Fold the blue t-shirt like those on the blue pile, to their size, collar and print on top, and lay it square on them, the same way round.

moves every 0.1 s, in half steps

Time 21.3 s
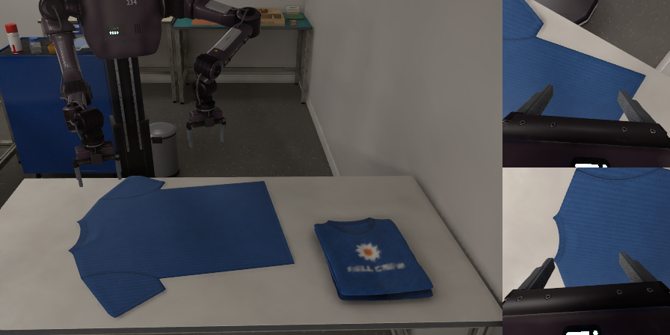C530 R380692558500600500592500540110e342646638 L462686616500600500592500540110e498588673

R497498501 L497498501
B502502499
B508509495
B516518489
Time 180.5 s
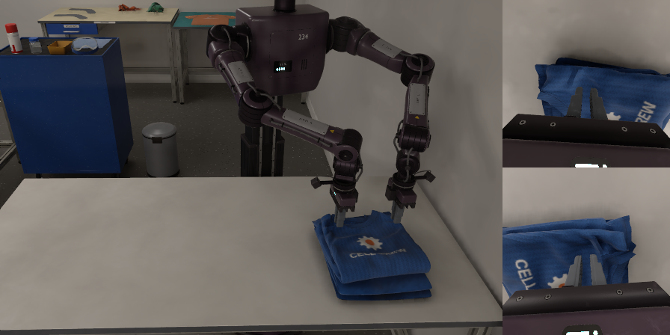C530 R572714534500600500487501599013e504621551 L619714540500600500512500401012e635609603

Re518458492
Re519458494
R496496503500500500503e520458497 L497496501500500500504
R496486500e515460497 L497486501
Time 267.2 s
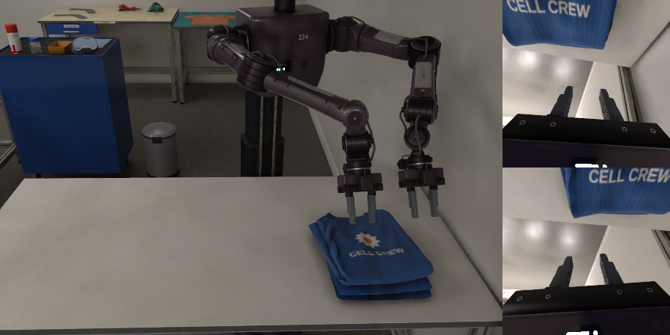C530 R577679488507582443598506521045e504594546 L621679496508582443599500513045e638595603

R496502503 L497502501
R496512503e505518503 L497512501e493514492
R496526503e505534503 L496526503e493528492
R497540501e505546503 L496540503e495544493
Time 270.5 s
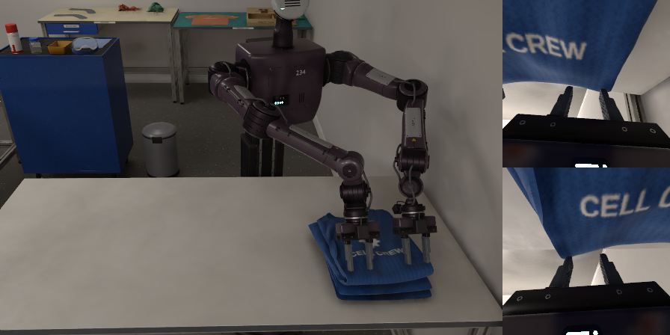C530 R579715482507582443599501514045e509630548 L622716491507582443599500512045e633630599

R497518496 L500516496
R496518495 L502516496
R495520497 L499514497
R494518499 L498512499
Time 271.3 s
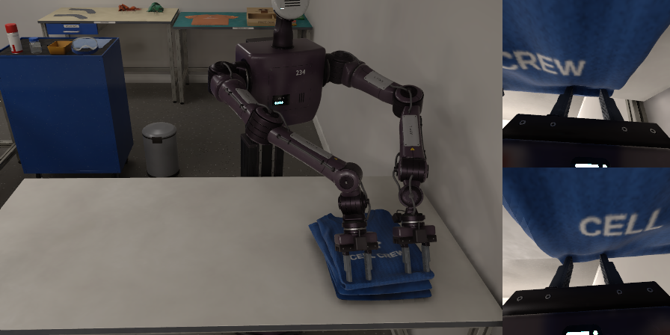C530 R579723480508582443599500513045e511635550 L623723489507582443599500512045e631634597

R496508503
hold
L497500501
hold
hold
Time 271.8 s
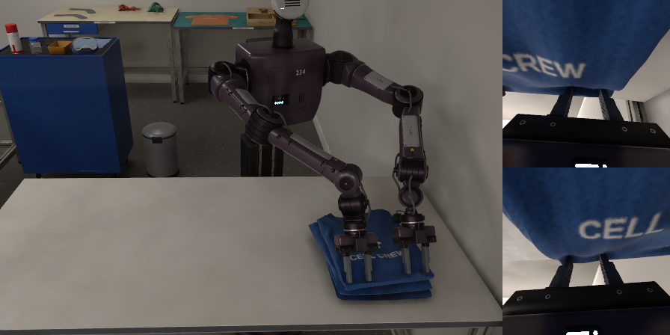C530 R579723480508582443599500513045e511636550 L623723490507582443599500512044e630634597

R495498502 L497498501e489496492
R495490502e511490506 L497488501e489488492
R495478502e511478506 L497474501e490478493
R496462503e507470504 L498462504e492468493
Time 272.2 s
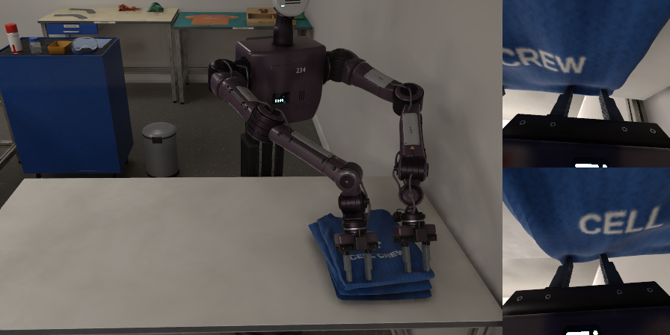C530 R579721480507582443599500513045e511633550 L623721489507582443599500512045e630631597

R495448504e504462502 L498448504e494462494
R495442504e504458502 L498444504e494458494
R496450503e509460505 L496452503e490460493
R496456503e511464506 L497456501e490464493
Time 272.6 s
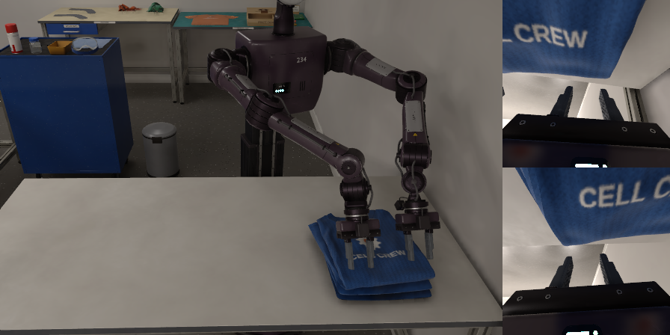C530 R579710480507582443599500513045e511623549 L623710489507582443599500512045e631621597

R498460504e510468507 L497460501e490468493
R496458503e508466507 L498456504e492464493
R496456503e509462505 L498454504e492462493
R496458503e509468505 L498458504e490466493
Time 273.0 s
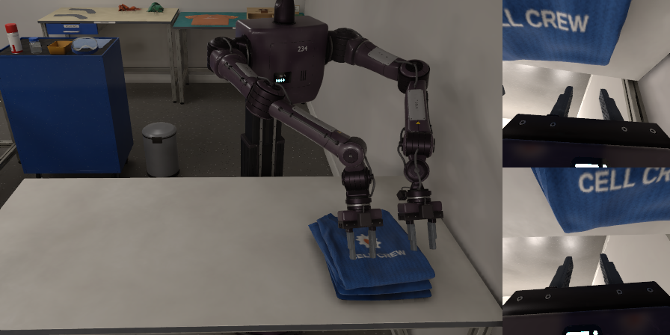C530 R579701480507582443599500513045e511613549 L623700489507582443599500512045e631611597

R497462505e508470507 L496462503e489468492
R494458503e508466507 L497458501e489464492
R495454502e511462506 L496456503e490462493
R496462503e511466508 L498462504e489466492
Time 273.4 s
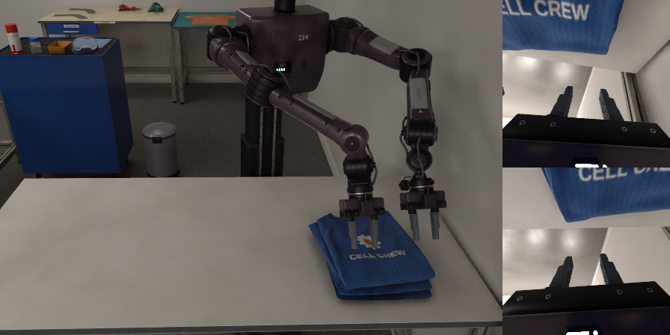C530 R579692480507582443599500513045e511604550 L623692489507582443599500512045e631602597

R498474504e513478509 L498474504e487476491
R496488503 L496488503
hold
hold
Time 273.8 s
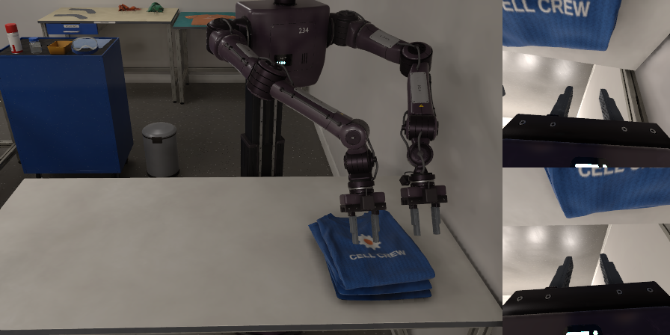C530 R579689480507582443599500513045e511601550 L623689489507582443599500512045e630599597

hold
hold
R492494514500498500503 L497492514503500499503
R488490526502498501506 L496488525504500500507
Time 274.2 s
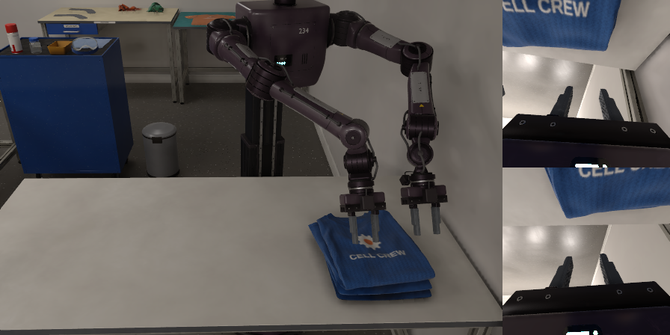C530 R579689481508582443599500514045e510600549 L623688490507582444599500512045e631598597

R486486534504496502500 L496486532504502500500
R485484540505494503511 L495486538505502498512
R482484545506492506500 L494482545507502499500
R481482551508492507511 L493480551509504500506
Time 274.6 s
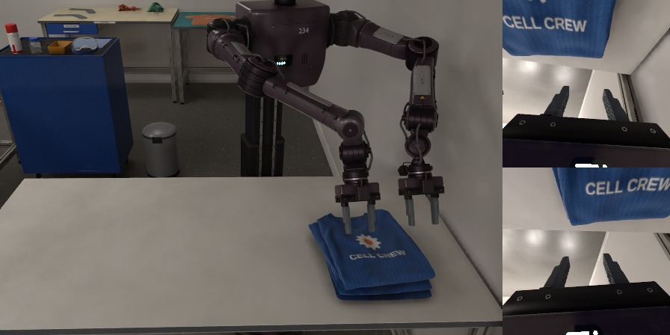C530 R576686489508584447598502518056e504597546 L622685498507585447599499511057e636595602

R479480559509492505500e476480489 L494480558509504500500
R477478563511490506507e480476491 L494478562509504500507
R475476566511490506500e476476489 L493476567512504499500
R474476573511490506508 L492476569512504499508
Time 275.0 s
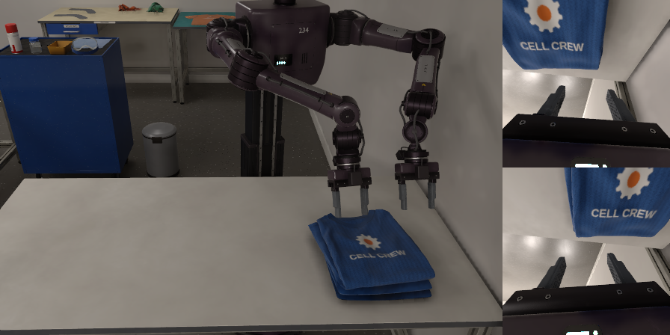C530 R572681503508588453597505526070e497591543 L621681512505588453600498508069e643590609

R474474573511490508500 L491474570512504499500e520476527
R473474574511488508508 L492474573514506499507e516476525
R472476576512488507500 L492474573514506499500e515480526
R473476574512488507507 L491474575513504500508e516484529
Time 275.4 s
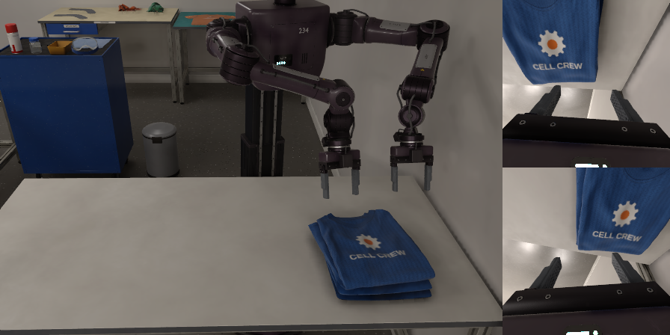C530 R567676519507592462594507535086e492587542 L620676527504592462600497503085e648585617

R474474573511488506500e491480500 L492472573513504500500e517484532
R476476574511490506506e497468501 L492474569512504499506e511484526
R475476568510490507500e503462504 L493476567512504499500
R476476565510490507505e506460506 L493476564512504499505
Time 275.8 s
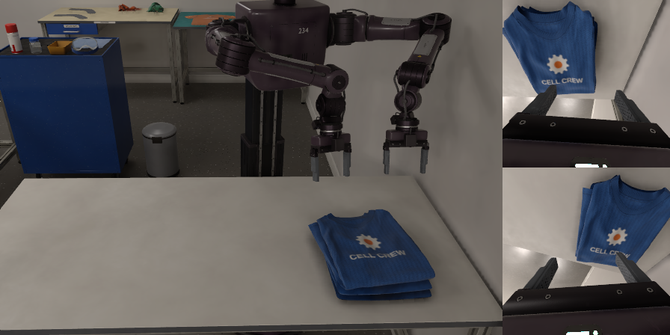C530 R562671535506595469590508543099e490580542 L619670543503595470600496500099e652581626

R479480559511490506500e500466504 L491480559512504499500
R480482553509492505504 L493480551509504500504
R481484547509494505500 L494484545507502499500
R484486542507494504500e493516496 L494484540507502499500
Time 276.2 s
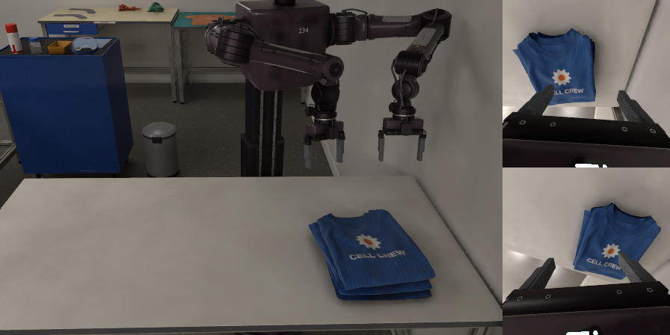C530 R558667547504597476587509549108e490575543 L618666555503597476600496497108e654579632

R487488532505494503500e494530494 L495488534507502499500
R488492526505496503500e496526495 L496490525504502500500
R492496514e503516499 L497494514
hold
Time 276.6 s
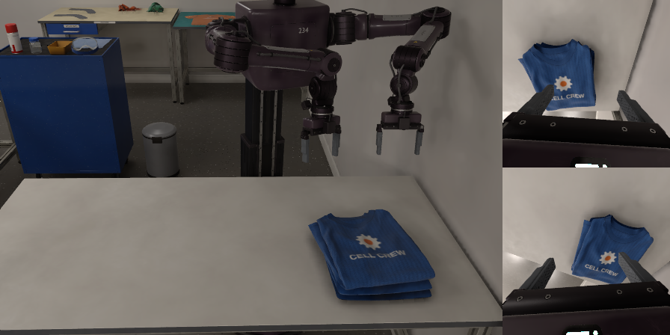C530 R556665552503598479585509552108e488580542 L618664560503598479600497496108e655579635

hold
R497498501
hold
hold
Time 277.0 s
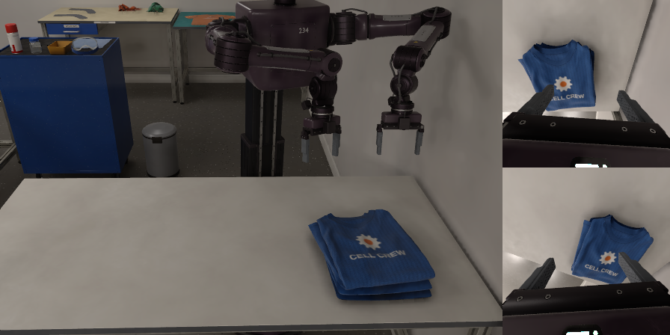C530 R556665552503598479585509552108e488580542 L618664560502598479600497496108e655579635

hold
hold
hold
L497498501
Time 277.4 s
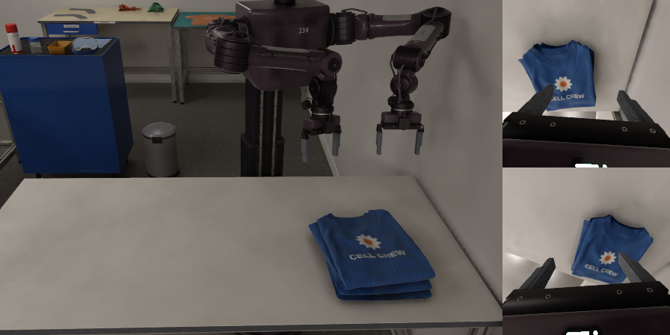C530 R556665552503598479585509552108e488580542 L618664560503598479600497496108e655579635

done
